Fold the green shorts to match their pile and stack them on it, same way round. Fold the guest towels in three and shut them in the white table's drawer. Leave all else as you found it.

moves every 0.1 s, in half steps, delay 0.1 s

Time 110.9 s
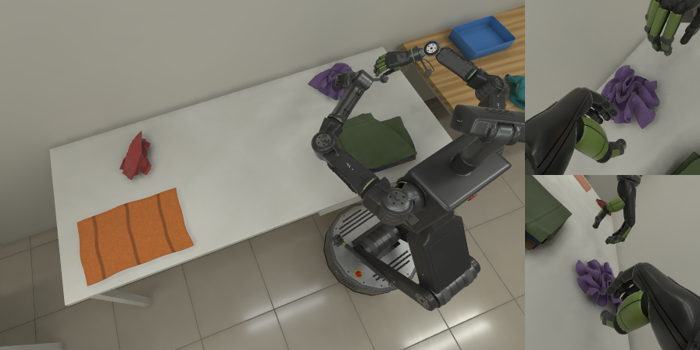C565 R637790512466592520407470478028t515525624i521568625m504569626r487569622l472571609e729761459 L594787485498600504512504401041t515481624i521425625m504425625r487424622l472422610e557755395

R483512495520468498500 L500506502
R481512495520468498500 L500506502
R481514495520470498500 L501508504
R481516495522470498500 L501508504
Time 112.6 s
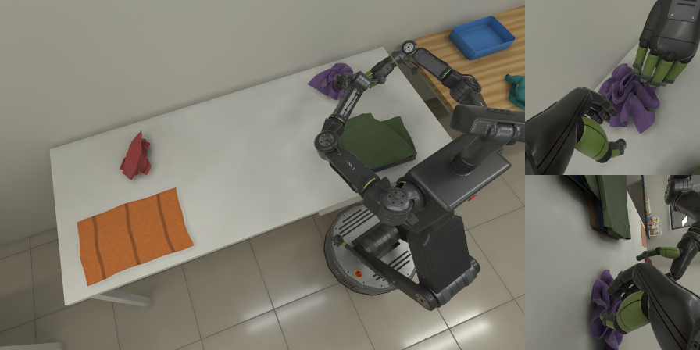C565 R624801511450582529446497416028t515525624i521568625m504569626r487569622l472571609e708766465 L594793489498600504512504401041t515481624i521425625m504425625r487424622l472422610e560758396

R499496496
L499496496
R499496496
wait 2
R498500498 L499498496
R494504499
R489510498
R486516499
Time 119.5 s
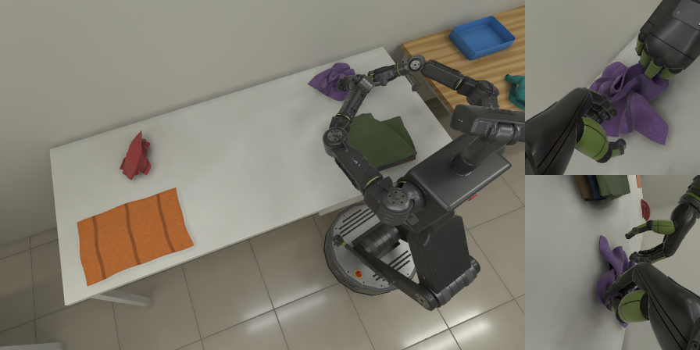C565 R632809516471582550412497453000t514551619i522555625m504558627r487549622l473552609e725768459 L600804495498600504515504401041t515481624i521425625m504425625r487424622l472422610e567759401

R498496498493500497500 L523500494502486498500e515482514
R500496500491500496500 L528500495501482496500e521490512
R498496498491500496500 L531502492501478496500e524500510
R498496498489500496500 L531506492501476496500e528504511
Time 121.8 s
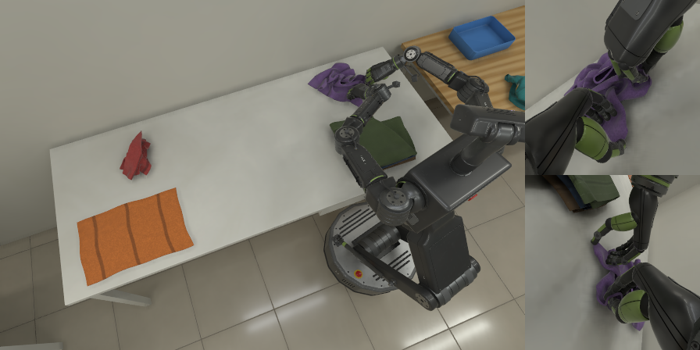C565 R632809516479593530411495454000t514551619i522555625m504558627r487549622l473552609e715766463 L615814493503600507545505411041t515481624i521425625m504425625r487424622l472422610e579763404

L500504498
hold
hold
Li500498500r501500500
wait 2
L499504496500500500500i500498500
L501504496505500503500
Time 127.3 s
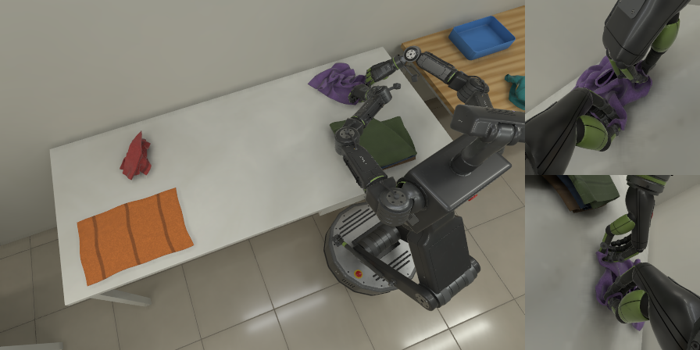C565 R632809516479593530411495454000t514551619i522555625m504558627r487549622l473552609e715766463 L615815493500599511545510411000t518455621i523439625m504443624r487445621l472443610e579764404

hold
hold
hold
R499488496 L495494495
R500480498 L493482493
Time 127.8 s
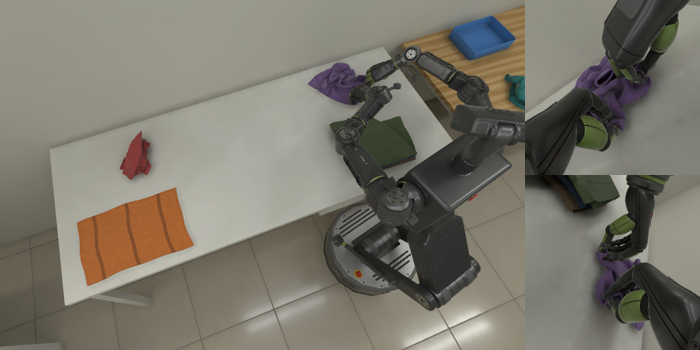C565 R632809516479593530411495454000t514551619i522555625m504558627r487549622l473552609e715766463 L615815493501599511545509411000t516454621i517439625m505444624r487446621l472444610e579764404

R500470498 L490466492
R499464496498502500500 L488450492
R499458496493510505500 L484446493502502500500
R502458498490520510500 L484452493504502501500
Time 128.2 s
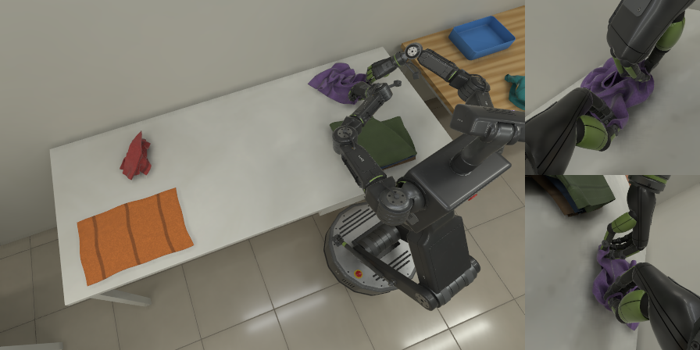C565 R632804516479593530411494455000t514551619i522555625m504558627r487549622l473552609e716764464 L613809492501599510546509411000t516454621i517439625m505444624r487446621l472444610e576761404

R506462499488524512500 L485456495504502501500e481474497
R506464497486526515500 L485458495504502501500e482466499
R506464499486526515500 L481460495504502501500e477464494
R508466497486526515500 L479464496504502501500e479468494
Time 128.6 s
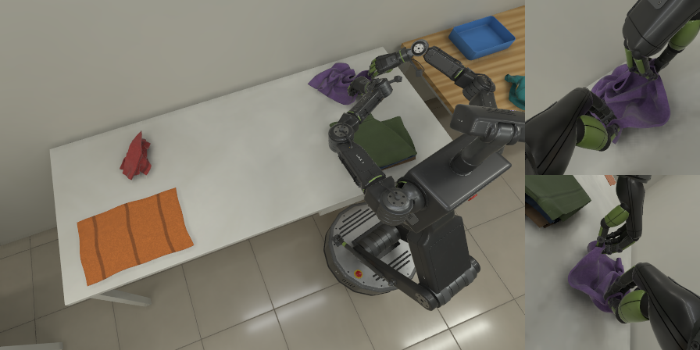C565 R632796516475594525406483471000t514551619i522555625m504558627r487549622l473552609e720763462 L610799492500599513544512411000t516454621i517439625m505444624r487446621l472444610e571755403

R509466496486526515500 L479466498504504501500
R509468496486524513500 L481468497504504501500
R509468496486524513500 L482468499504502501500
R509470496486526515500t507527483e529486491 L480468500506502501500
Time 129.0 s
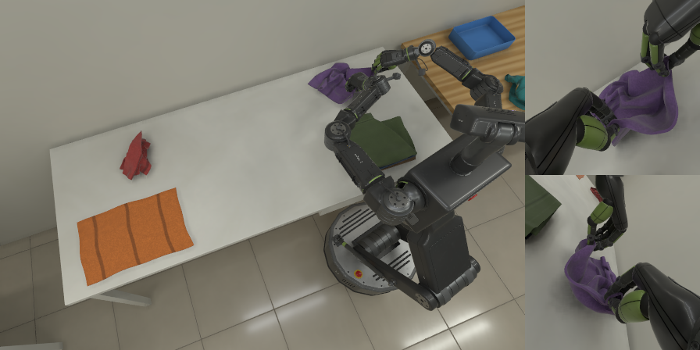C565 R634789515470593521405471491000t514551619i522555625m505558627r487549622l473552609e726762460 L606792492499599517542515410000t516454621i517439625m505444624r487446621l472444610e567750402

R511468496486526515500 L480468500506502501500
R511466494486526515500m500484492 L479468498504502501500
R509466494486524513500l500499500 L483466497504502501500
R509466494486524513500 L484464499506502501500
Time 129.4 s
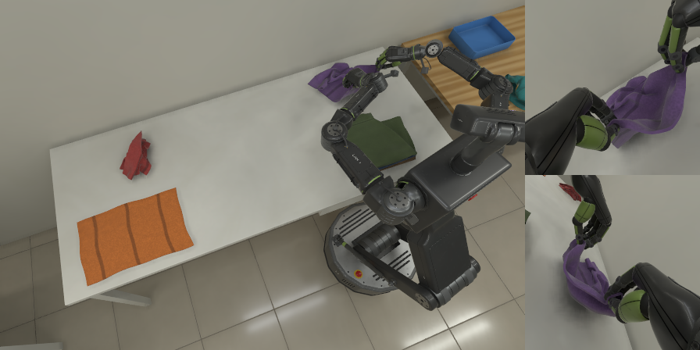C565 R636783515464591518409461513000t513551619i521555625m504559627r487549622l473552609e733759458 L601786492499598520540519410000t516454621i517439625m505444624r487446621l472444610e563748400

R509464494486526515500 L484462499506502501500
R507462495486526515500 L485462497504504501500
R505458495488522512500 L487458496504504501500
R505456493488520510500t508527483 L487454496506502501500
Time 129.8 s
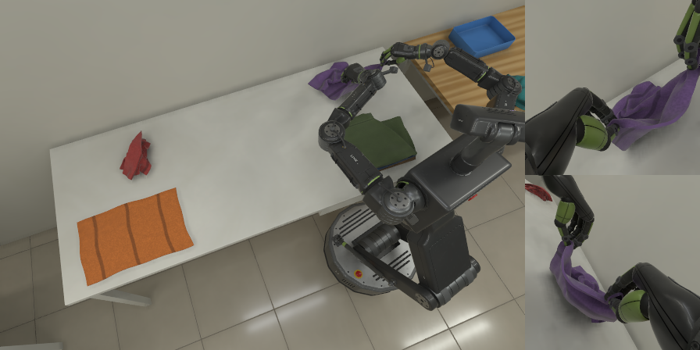C565 R638776514458589516417455533000t512551619i521555625m502558627r487549622l473551609e738756455 L598778493499597524538523410000t516454621i517439625m505444624r487446621l472444610e560745398

R503454493489516508500e508492497 L489452494506502501500e491474494
R503450495493514507500e506482499 L489450494507504503500
R503448493493512507500e506482499 L491448494507504503500
R503446493493512507500 L491444494506502501500
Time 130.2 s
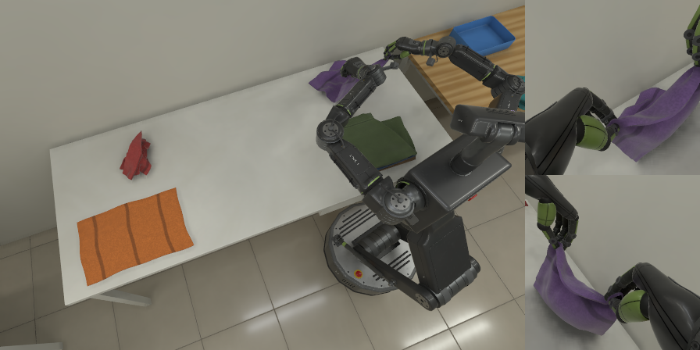C565 R639767514454587515426452547000t512551619i521555625m502558627r487549622l473551609e740753454 L596769492498596528536527411000t516454621i517439625m505444624r487446621l472444610e557740396

R503446493493512505500 L491444494506502501500
R503440495495512505500 L489440496508504501500
R503440495495512505500 L491438496507504503500
R501438494493512507500 L491436494507504503500t504470482
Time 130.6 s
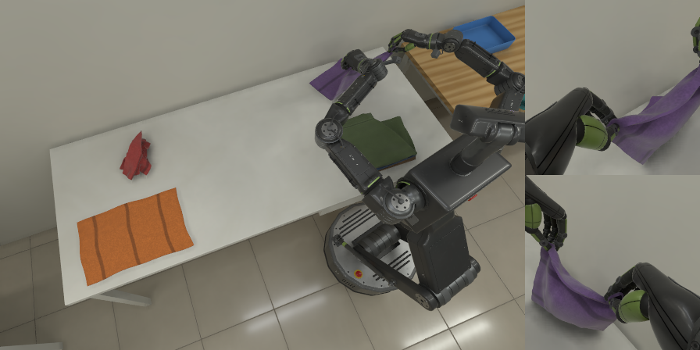C565 R640755513451586515433451556000t512551619i521555625m502559627r487549622l473551609e741750454 L594757492498594533533532411000t516454621i517439625m505444624r487446621l472444610e556736395

R503436493493512507500 L493434493507504503500
R503434493493512505500 L493434495508502501500e499466492
R501432494493512505500 L491432496508502501500i503524490m500510495r500501500
R501430494495512507500 L491430494506504501500l500501500
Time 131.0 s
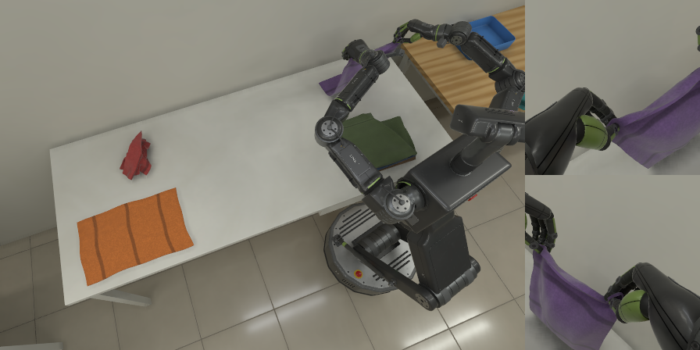C565 R640742512448584516441452564000t512551619i521555625m502559627r487549622l473551609e740747455 L592743492497593538531537412000t516454621i517438625m505444625r487446621l472444610e555729393

R501430494495512507500 L491428494507504503500
R501426496493512505500 L493426495507502503500i503525490
R501424496493512505500 L495426495507502503500
R503424495495514505500 L495424495508504501500
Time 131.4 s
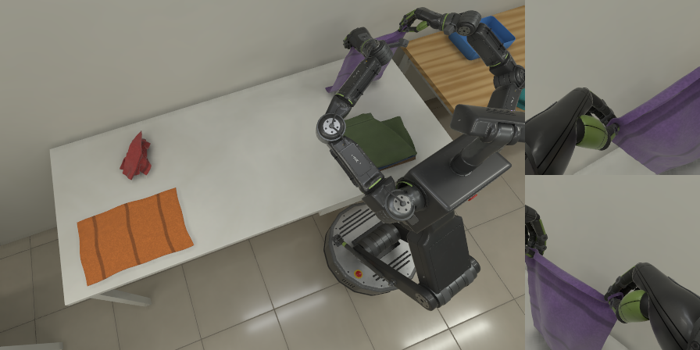C565 R640727512445582516449452571000t512551619i521555625m502559627r487549622l473551609e736743458 L591728491497591542528541413000t516454621i517438625m504444625r487447621l472445610e556723392

R503428493495512505500 L495426495508504501500
R501432494495510505500e476472511 L495432495506502501500
R499446496497510505500e481476508 L497446494504502501500
R501462496498508502500e487480505 L499462494
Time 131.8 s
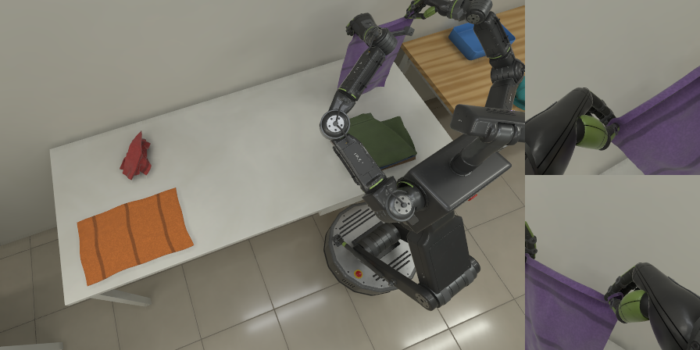C565 R641712511443581517457453577000t512551619i521555625m502559627r487549622l473551609e730737461 L590713491497589546526545415000t516453621i516438625m504444625r487447621l472445610e558717391

R502480498e496492501 L497480496502500502500
R500492498
R499496496500500500500
hold
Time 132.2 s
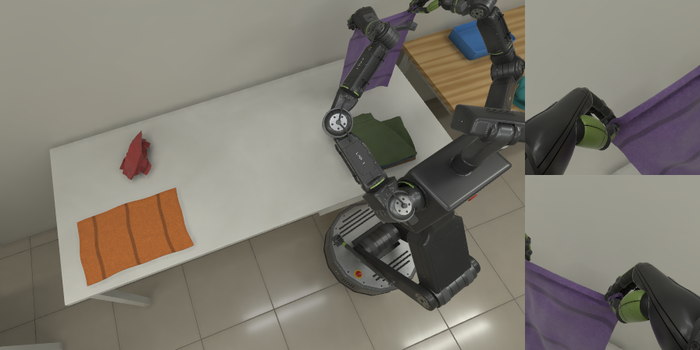C565 R641707511443580519460454579000t512551619i521555625m502559627r487549622l473551609e728735461 L590708491497588548525547415000t516453621i516438625m504444625r487447621l472445610e559714391

hold
hold
hold
L499498494
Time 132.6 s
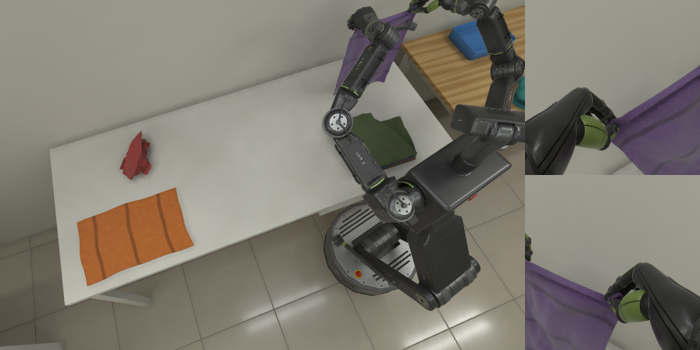C565 R641707511443580518460454579000t512551619i521555625m502559627r487549622l473551609e728735461 L590709491497588548525547415000t516453621i516438625m504444625r487447621l472445610e559714391

hold
hold
hold
hold
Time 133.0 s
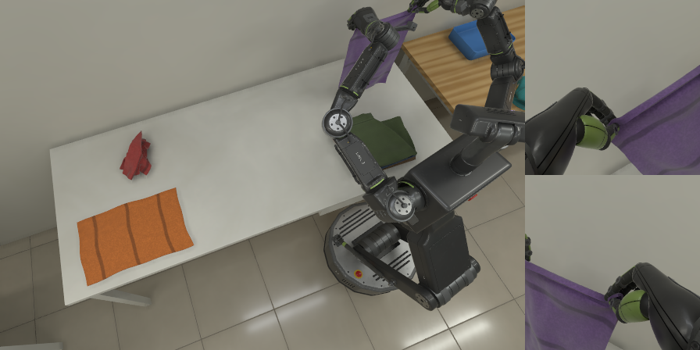C565 R641707511443580518460454579000t512551619i521555625m502559627r487549622l473551609e728735461 L590709491497588548525547415000t516453621i516438625m504444625r487447621l472445610e559714391

hold
hold
hold
hold
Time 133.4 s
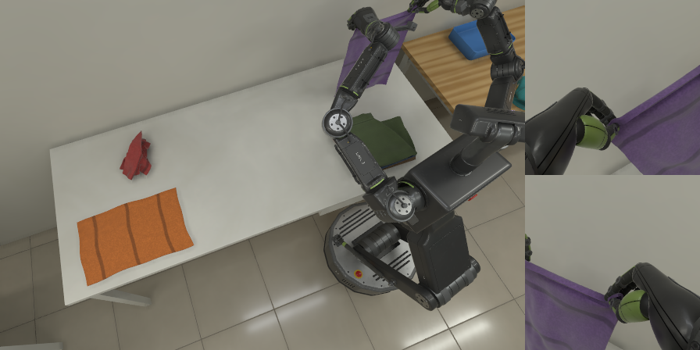C565 R641707511443580518460454579000t512551619i521555625m502559627r487549622l473551609e729735461 L590709491497588548525547415000t516453621i516438625m504444625r487447621l472445610e559714391

hold
hold
hold
hold
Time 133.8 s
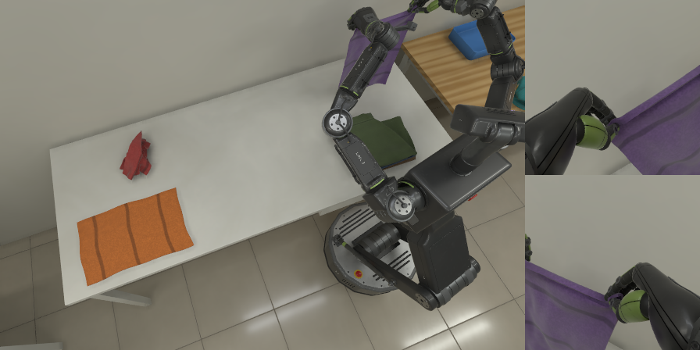C565 R641707511443580518460454579000t512551619i521555625m502559627r487549622l473551609e729735461 L590709491497588548525547415000t516453621i516438625m504444625r487447621l472445610e559714391

hold
hold
hold
hold
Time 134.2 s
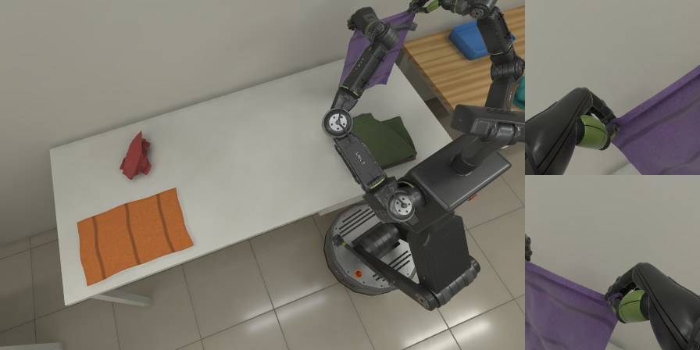C565 R641707511443580518460454579000t512551619i521555625m502559627r487549622l473551609e729735461 L590709491497588548525547415000t516453621i516438625m504444625r487447621l472445610e559714391

hold
hold
hold
hold
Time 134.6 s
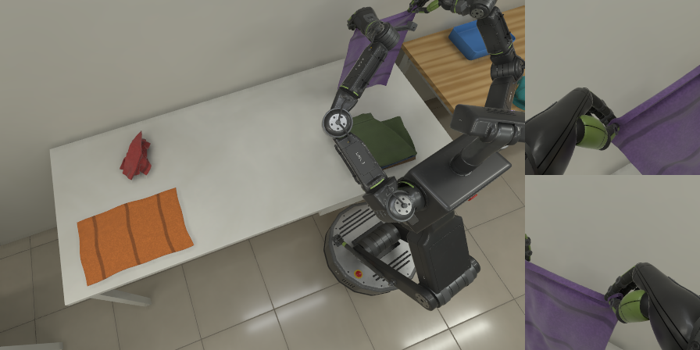C565 R641707511443580518460454579000t512551619i521555625m502559627r487549622l473551609e729735461 L590709491497588548525547415000t516453621i516438625m504444625r487447621l472445610e559714391

hold
hold
hold
hold
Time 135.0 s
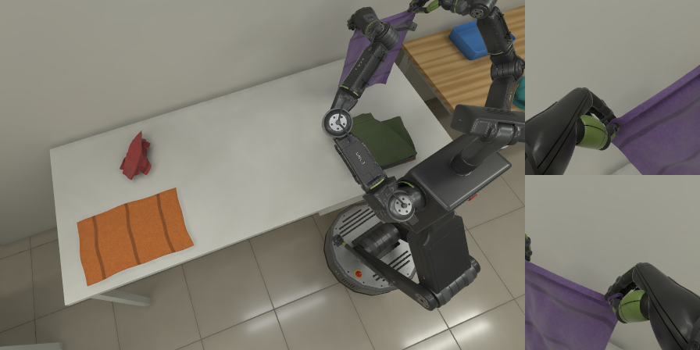C565 R641707511443580518460454579000t512551619i521555625m502559627r487549622l473551609e729735461 L590709491497588548525547415000t516453621i516438625m504444625r487447621l472445610e559714391

hold
hold
hold
hold
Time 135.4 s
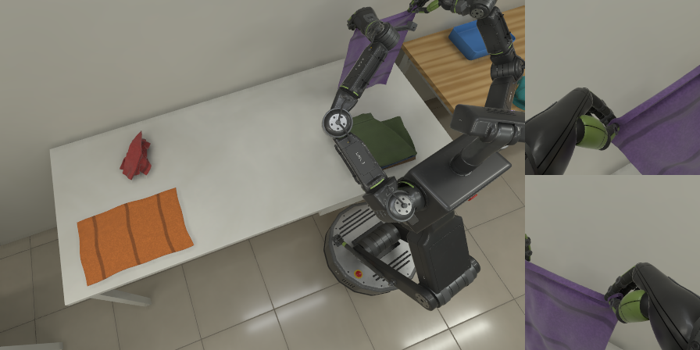C565 R641707511443580518460454579000t512551619i521555625m502559627r487549622l473551609e729735461 L590709491497588548525547415000t516453621i516438625m504444625r487447621l472445610e559714391

hold
hold
hold
hold
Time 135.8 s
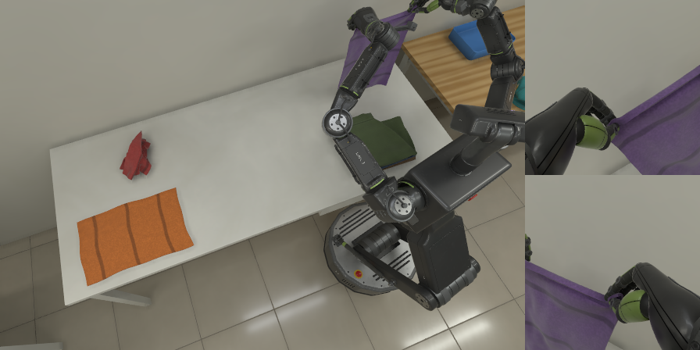C565 R641707511443580518460454579000t512551619i521555625m502559627r487549622l473551609e729735461 L590709491497588548525547415000t516453621i516438625m504444625r487447621l472445610e559714391

R491496496 L492496491
R482496493500498500500 L483496487500498500500
R471496487500496500500 L472494483500496500500
R463494485500494500500 L466494480500494500500e483496483
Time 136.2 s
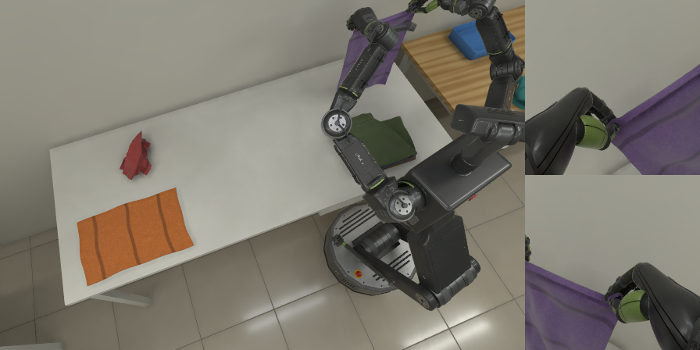C565 R639707511443580518460454579000t512551619i521555625m502559627r487549622l473551609e727734462 L588708490496588548525547415000t516453621i516438625m504444625r487447621l472445610e557715390

R456494484500494500500 L461494477502494500500e478496480
R454492484500496500500 L461494475502494500500
R454492484500496502500 L458494473500494500500
R454494484500494502500 L460494473500494500500
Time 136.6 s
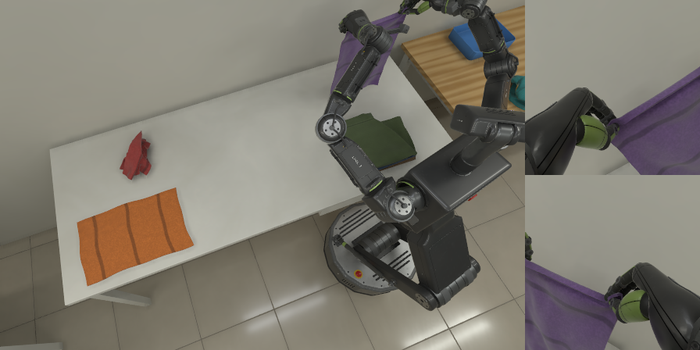C565 R631707508442580516457454578000t512551619i521555625m502559627r487549622l473551609e721733464 L580708486494587548529548417000t516453621i516438625m504444625r487447621l472445610e552714386

R454494484500494500500 L460494473500494500500
R452494484500494500500 L459494475
R452494484500494500500 L459494475500496500500
R452494482502494500500 L458494473500494500500
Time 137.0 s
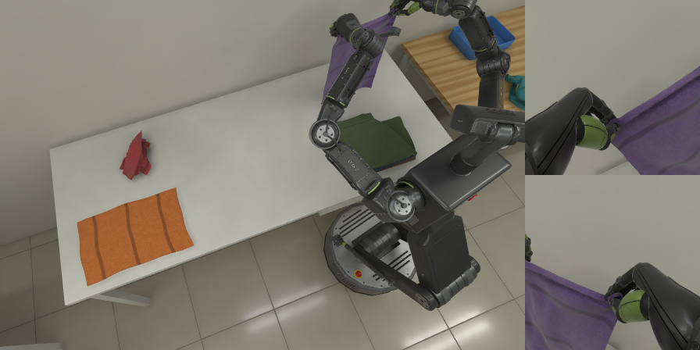C565 R621706506441580513454454576000t512551619i521555625m502559627r487549622l473551609e714732466 L572707481493588548532547418000t516453621i516438625m504444625r487447621l472445610e547715381

R454492482502494500500e468488504 L458492473500492500500
R454492482500494502500 L458494473500494500500
R454494484500494502500 L461494475500494500500e483496477
R454494484500494500500 L459494475500494500500
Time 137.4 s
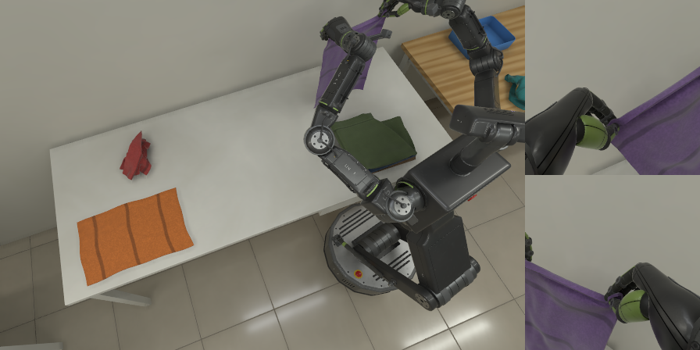C565 R610705503441580511450453573000t512551619i521555625m502559627r487549622l473551609e707730467 L563706476491588547536547419000t516453621i516438625m504444625r487447621l472445610e543716377

R454494484500494500500 L459492475500494500500
R454494484500496500500 L460494473500494500500
R456494484500496500500 L463494474500494500500
R461494485500496500500 L465496478500496500500
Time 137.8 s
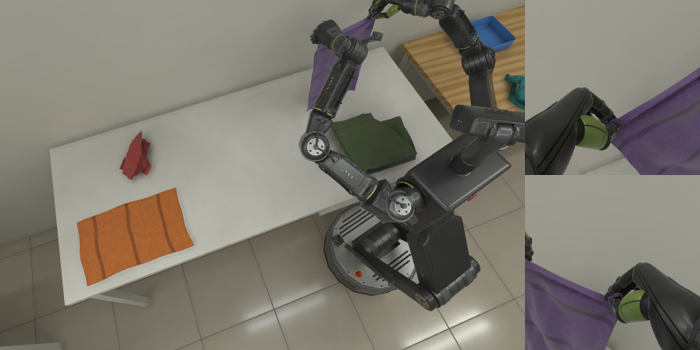C565 R600704500441580508447454571000t512551619i521555625m502559627r487549622l473551609e699728468 L554705472488588547539547421000t516453621i516438625m504444625r487447621l472445610e540716372

R470494489500496502500 L472496483500496500500
R480496491500496502500 L481496487
R491498496 L493496493
hold
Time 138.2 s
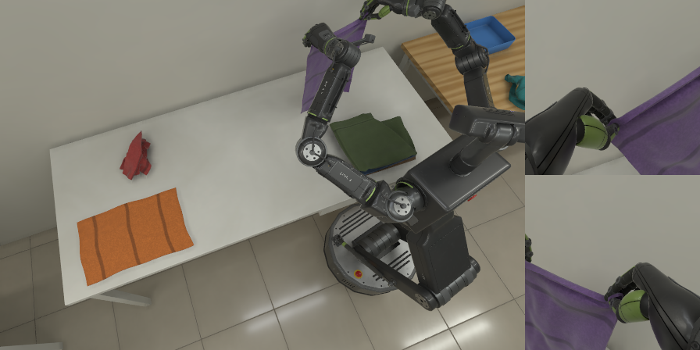C565 R593704498440580506445454570000t512551619i521555625m502559627r487549622l473551609e693727468 L547705468487588547541547422000t516453621i516438625m504444625r487447621l472445610e537717369

L502496498
hold
hold
hold
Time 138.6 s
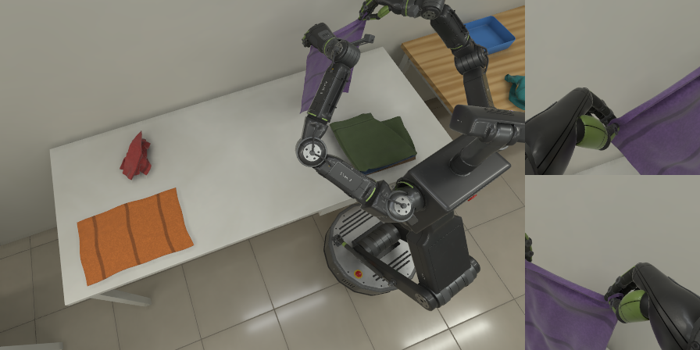C565 R593704498440580506445453569000t512551619i521555625m502559627r487549622l473551609e693727468 L547705468487588547541547422000t516453621i516438625m504444625r487447621l472445610e537717368

L502498498
R504498497
hold
hold
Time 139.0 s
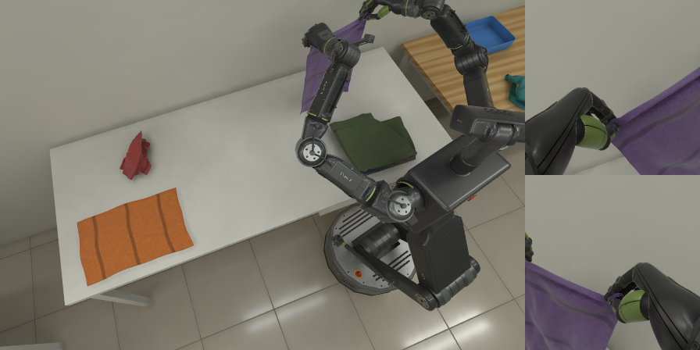C565 R593704498440580506445453569000t512551619i521555625m502559627r487549622l473551609e693728468 L547705468487588547541547422000t516453621i516438625m504444625r487447621l472445610e537717368

L502498498
hold
hold
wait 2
B500505498
